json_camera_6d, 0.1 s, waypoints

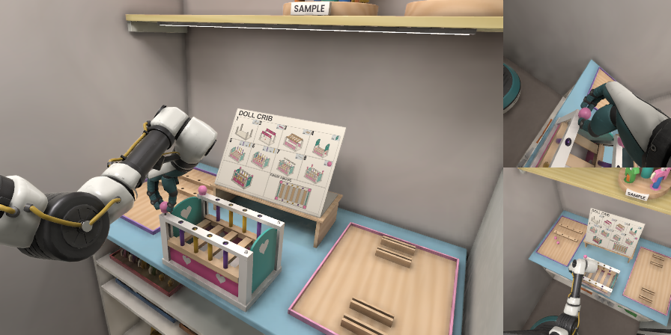R -221 96 799, -4 92 39, -84 -24 48, 19, tips 16 30 124, 24 63 125, 6 64 125, -10 44 56, -22 42 51. Base. Camera 601, 3 -92 -40
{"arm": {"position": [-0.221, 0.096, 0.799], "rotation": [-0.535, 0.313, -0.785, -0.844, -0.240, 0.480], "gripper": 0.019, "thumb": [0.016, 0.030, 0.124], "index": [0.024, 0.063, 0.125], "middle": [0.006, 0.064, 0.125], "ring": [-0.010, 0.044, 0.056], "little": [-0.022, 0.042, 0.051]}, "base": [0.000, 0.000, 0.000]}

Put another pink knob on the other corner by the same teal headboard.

{"arm": {"position": [-0.221, 0.101, 0.800], "rotation": [-0.537, 0.312, -0.784, -0.843, -0.240, 0.482], "gripper": 0.004, "thumb": [0.016, 0.040, 0.122], "index": [0.023, 0.059, 0.124], "middle": [0.006, 0.058, 0.123], "ring": [-0.010, 0.044, 0.055], "little": [-0.021, 0.040, 0.052]}, "base": [0.000, 0.000, 0.000]}
